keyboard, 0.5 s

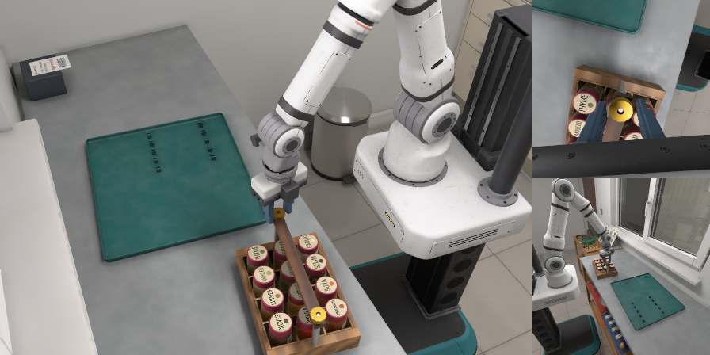R 30 914 792, 0 100 0, 81 0 59, 38. Base. Camera 1071, 0 71 70, 100 0 0

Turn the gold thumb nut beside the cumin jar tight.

> q60
